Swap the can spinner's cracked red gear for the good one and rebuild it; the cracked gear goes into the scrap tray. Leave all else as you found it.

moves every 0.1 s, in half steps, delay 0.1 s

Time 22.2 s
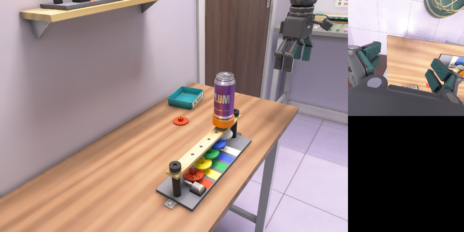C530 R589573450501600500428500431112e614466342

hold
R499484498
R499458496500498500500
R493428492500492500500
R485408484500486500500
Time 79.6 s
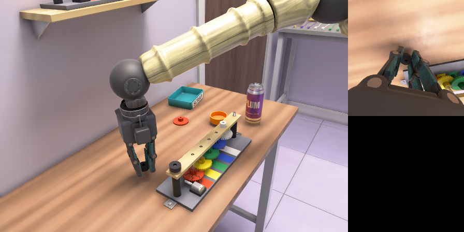C530 R474612381500600500592500539022e586520408

R500518500498500501500
R500514500
R501508502
hold
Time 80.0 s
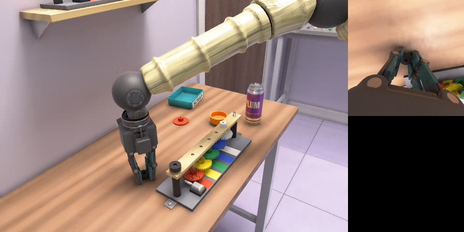C530 R474615380500600500592500539022e585521408

R501508502
hold
hold
R501504502
R501502502500500500519
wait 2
R500498500
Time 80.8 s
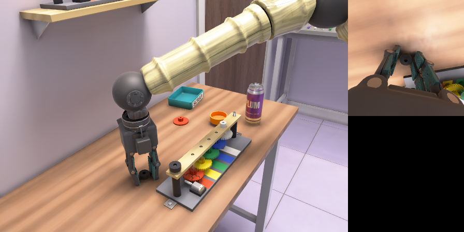C530 R474615381500600500592500539041e585521409

hold
hold
hold
R502480499
R502454499502502499500e509484496
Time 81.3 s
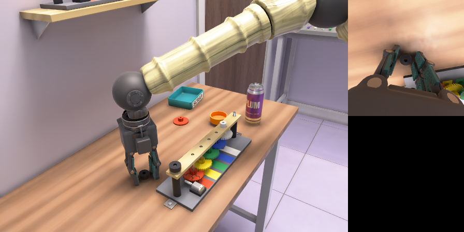C530 R474615381500600500592500539041e586520408

R503422497500510500500
R504404494500524500500
R510402492500554500500
R514416488500580500500e524436458
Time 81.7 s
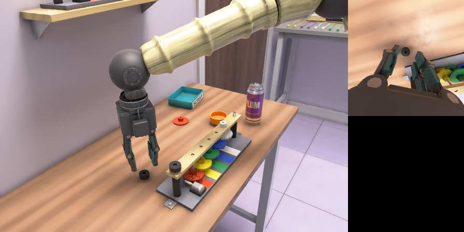C530 R474597380500600500597500525041e590510404

R516440485500592500500e521440455
R516464485499596498500e516444453
R516480485499596498500e512448450
R517490484500596500500e511450446
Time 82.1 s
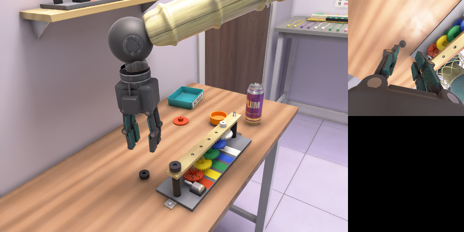C530 R478586377500600500590500457041e594498393

R518496486500598500500e512454444
R517498484500598500500e508456439
R516500485500598500500
R516500485500596500500
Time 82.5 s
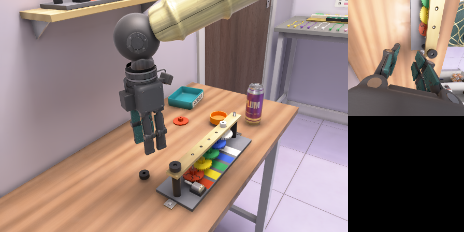C530 R482585374500600500538500408041e596488380

R518498486500596500500
R518498486500598500500
R517498484500598500500e502468424
R517500484500596500500
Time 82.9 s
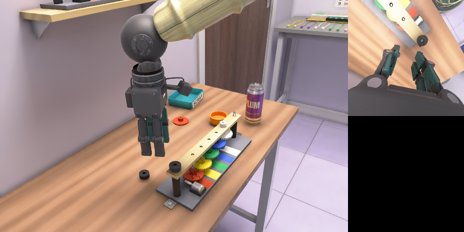C530 R486585371500600500466500406041e597480363

R516500487500596500500
R516500485500596500500
R516500485500592500500
R516500487498590501500e501490444
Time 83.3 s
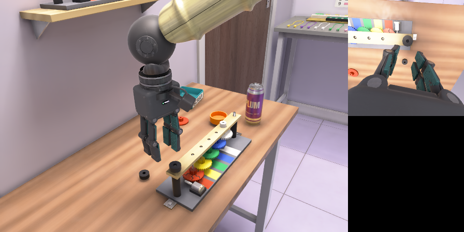C530 R489585368500600500412500452041e596475344

R516500487498588501500e509492479
R517500489500588500500e511492496
R516504487499588498500e507494486
R516506485499588498500e506494483
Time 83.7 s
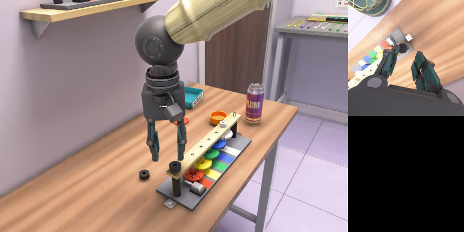C530 R493585365500600500401500517041e598473340

R514510488500582500500e506496493
R512516491500568500500e506498509
R509524494500548500500e503502523
R503528497500522500500e500506537
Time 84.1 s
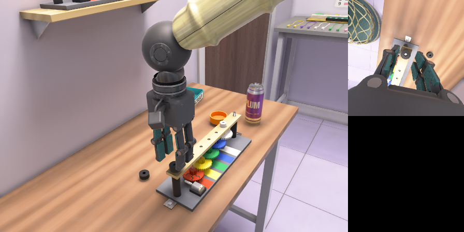C530 R495588363500600500426500567041e599473341

R501528497e497508542
R500522500498500501500e497506536
R500514500e498504522
R500504500500500500500e500502511
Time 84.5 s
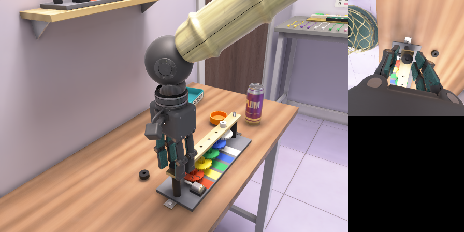C530 R496594362500600500430500571041e598474348

R500500500500500500460
hold
hold
hold
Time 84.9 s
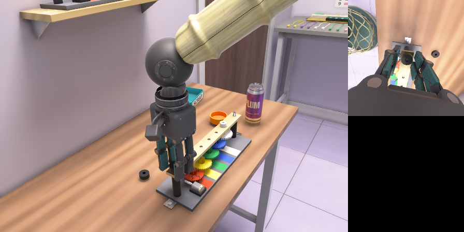C530 R495594363500600500430500571023e598474349

hold
hold
hold
hold
R503500497502472499500e509504539
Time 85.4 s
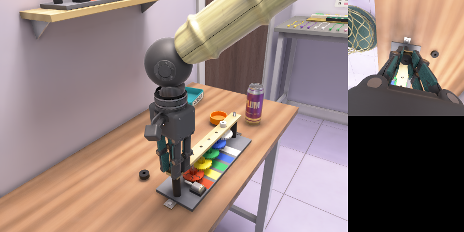C530 R495594363500600500429500571022e598474349

R503500497502442499500
R504500499500416500500
R504500499500400500500e515522593
R504500499499392498500
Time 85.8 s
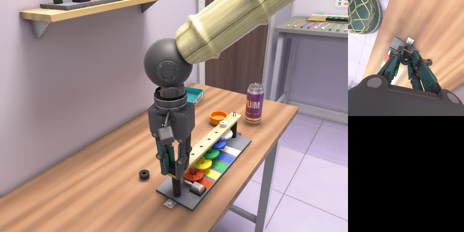C530 R495594363500600501402500521022e601478364

R504500499497390499500
R504500499499388498500e511540597
R504500499499388498500
R504500499499388498500e505548588
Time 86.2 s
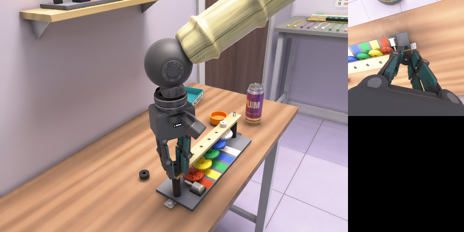C530 R495594363499600501418500443022e603485384

R504500499499390498500
R504500499499390498500e501554577
R504500499499388498500
R504500499499388498500e495556564
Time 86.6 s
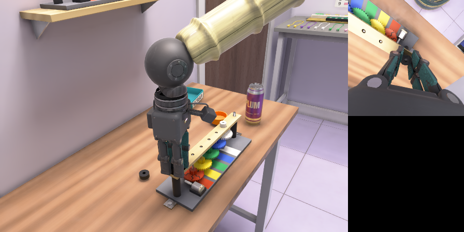C530 R495594363499600500486500401022e603496400

R504500499501390497500
R504500499501390497500e494556554
R504500499501390497500
R504500499501388497500e492556544
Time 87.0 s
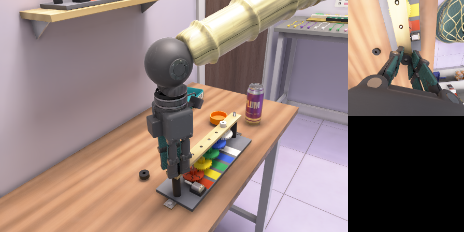C530 R495594363499600500563500422022e602508411

R504500499501388497500
R502500499499390498500e491554538
R502500499500390500500
R502500499500388500500e490550530
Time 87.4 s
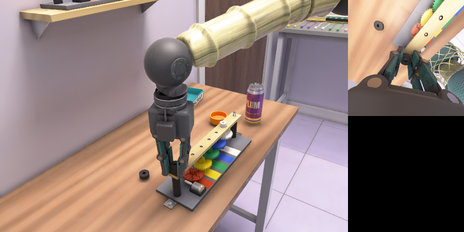C530 R495594363500600500600500494022e601518419

R502500499500388500500e490552530
R502500499500390500500e491550525
R502500499502390499500
R502500499502392499500e490544519
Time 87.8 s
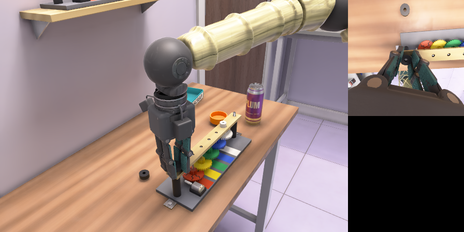C530 R495594363500600500572500569022e599528424

R502500499500394500500
R502500499500394500500e491542516
R502500499502396499500
R502500499500408500500e492534512
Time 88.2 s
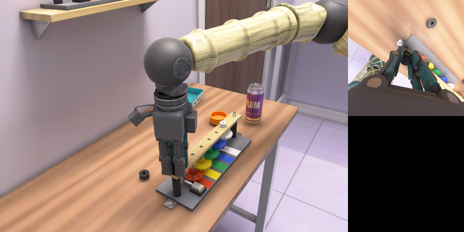C530 R495594363500600500502500600022e597537427

R502500499500426500500
R502500499502454499500
hold
R502500499500496500500
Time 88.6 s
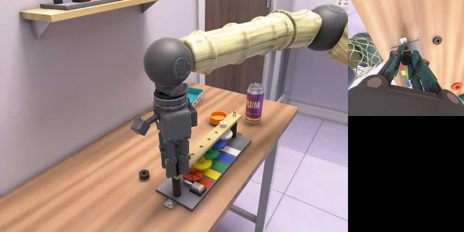C530 R495594363500600500467500594022e596540429

hold
R502500499502500499513
hold
R502500499500500500500
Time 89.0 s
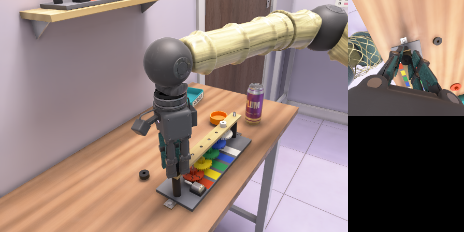C530 R495594363500600500466500594036e596540429

hold
R500500500500502500500
R500500500500522500500e499498498
R499498498500548500500
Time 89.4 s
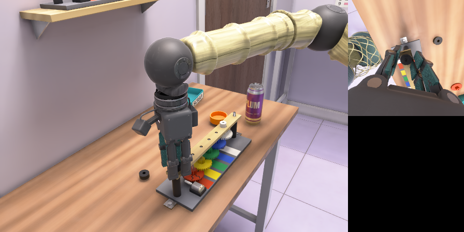C530 R495594363500600500472500596035e596540429

R500498500500576500500e505476491
R500498500500596500500
R500500500500604500500e507464486
R499498498500606500500e507464486
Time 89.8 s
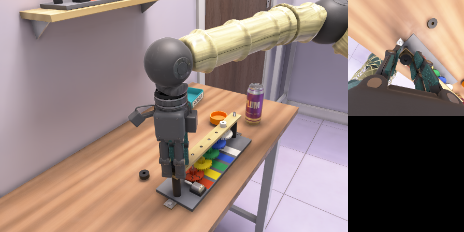C530 R495594363500600500537500593035e598533426

R499500498500608500500
R500498500500608500500e510458481
R500498500500608500500
R501500502500606500500e509458479
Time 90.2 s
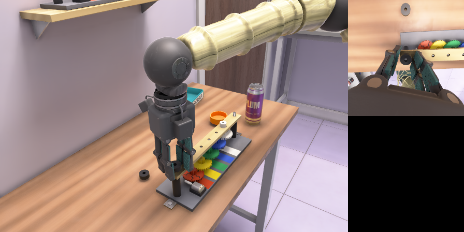C530 R495594363500600500593500537035e599524422

R500498500500606500500e508458477
R499498498500608500500e509454473
R500498500500608500500e509452468
R501498497500606500500e508452467
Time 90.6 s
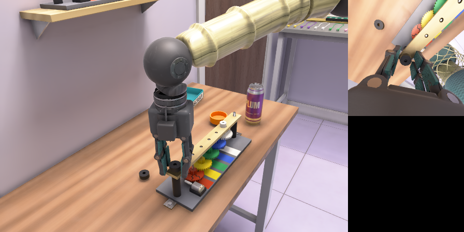C530 R495594363500600500591500458035e601514416

R500498500500606500500
R500498500500608500500e508450460
R499498498500608500500
R500500500500606500500e505450453
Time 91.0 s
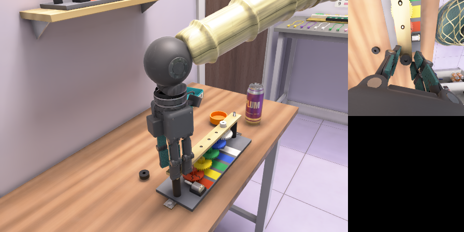C530 R495594363500600499532499405035e603503407

R500498500500606500500e503450449
R500498500500608500500e503450443
R500498500500608500500e503450438
R499498498500606500500e499452434
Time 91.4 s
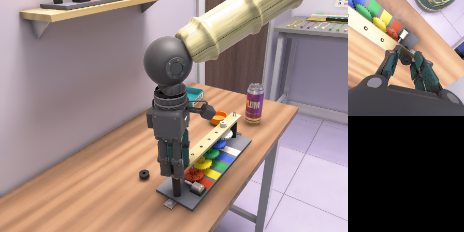C530 R495594363500600499454499411035e603492395

R500498500502606499500e498452430
R500498500502606499500
R499500498500606500500e496458420
R500500500500608500500
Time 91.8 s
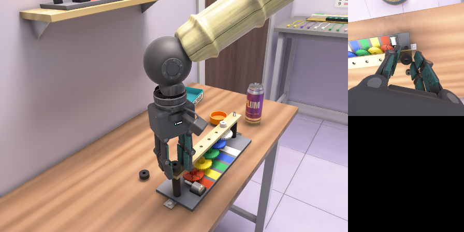C530 R495593362500600500404500472035e602483378

R501498502500606500500e495466416
R499498498501606502500
R502500499500592500500e491478424
R502498499500572500500
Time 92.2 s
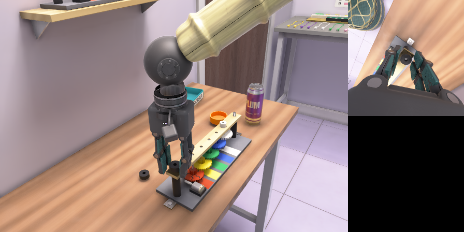C530 R495593362500600500411500547035e600476360

R499498503500544500500
hold
R500500500500502500500
R502502499500500500465
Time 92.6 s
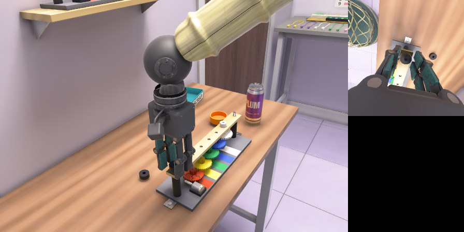C530 R495593363500600500422500563035e600475355

hold
R499500498
hold
R499500498500498500500
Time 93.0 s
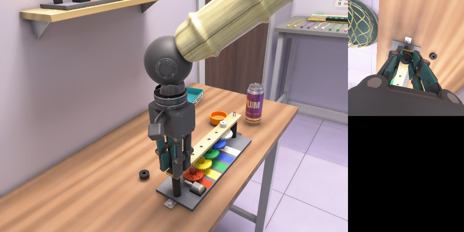C530 R495593363500600500423500563024e600475355

R499500498500478500500
R499500498500450500500e508510548
R499500498500424500500
R499500498500404500500e511526588
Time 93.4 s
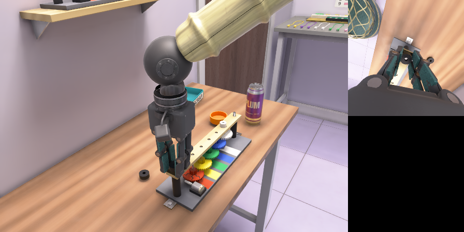C530 R495593363500600501406500534024e601477363

R501500497500394500500
R501500497497392499500
R501500497497390499500e507542594
R501500497497390499500
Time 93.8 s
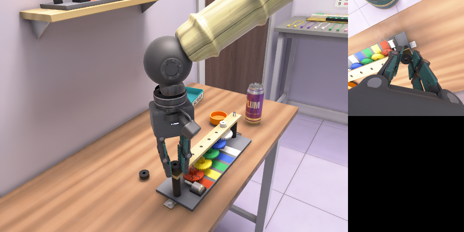C530 R495593363500600501410500456024e603484381

R502500499499392498500e502552585
R502500499499392498500
R504500499499392498500e498554572
R504500499499392498500
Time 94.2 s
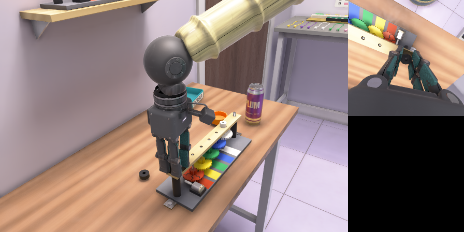C530 R495593363499600500469500405024e603494398

R504500499499392498500e495556562
R504500499499392498500
R503500501501390497500e495554552
R503500501502390499500
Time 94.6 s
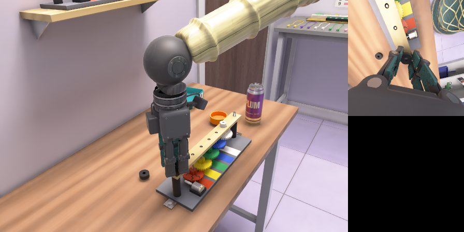C530 R495593362500600500548500412024e602506409

R503500501500392500500e494554543
R503500501500392500500
R503500501500392500500e493552535
R503500501500392500500
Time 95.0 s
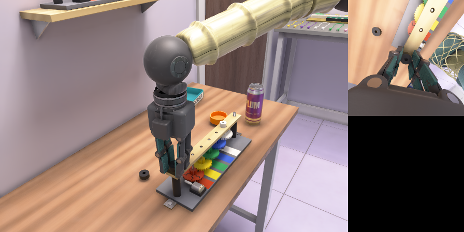C530 R495593362499600500597501474024e601517418

R501500502499392498500e490552530
R501500502502392499500e490552528
R501500502502392499500
R501500502500394500500e491544521
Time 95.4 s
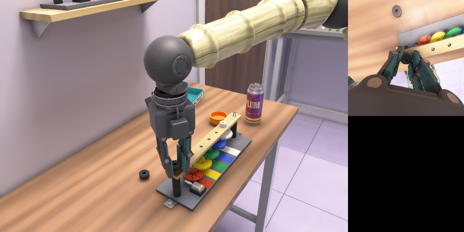C530 R495593362500600500585500552024e599527423

R501500502500392500500
R499500503502392499500e487542516
R498500501502394499500
R498500501500394500500e490540513
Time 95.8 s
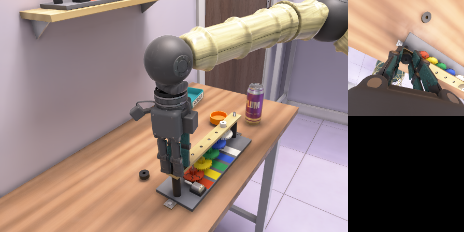C530 R495593363500600500522500598024e597536427

R498500501500408500500
R498500501502426499500e492526507
R500500500502456499500
R500500500500482500500
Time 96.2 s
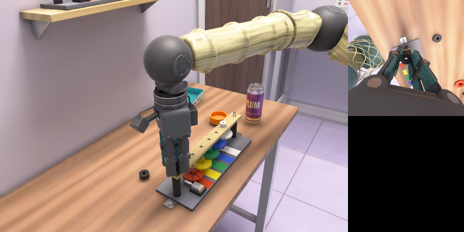C530 R495593363500600500468500595024e596542429

hold
hold
R499500498500502500511
hold
